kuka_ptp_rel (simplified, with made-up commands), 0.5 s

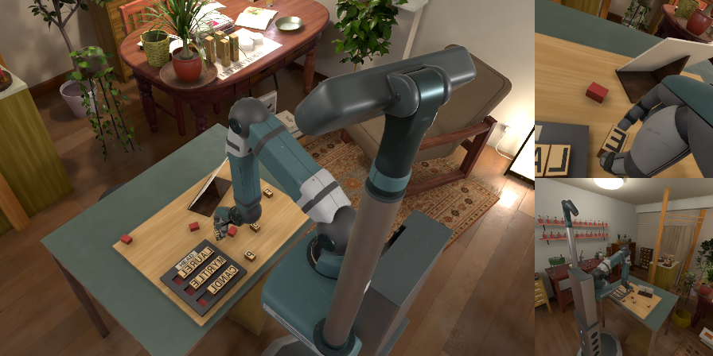R joints 3 58 128 -44 29, 497 4 78, 9 28 -95, 90 -44 -4, 18, tips 15 24 124, 15 71 125, 6 43 69. Torso joints 800. Base. Camera -181 559 1247, 45 -53 -72, -75 -66 3

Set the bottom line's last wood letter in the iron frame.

PTP_REL {A1 -17.32, A2 -0.37, A3 8.15, A4 -4.90, A5 0.08}
GRIP(3.0)
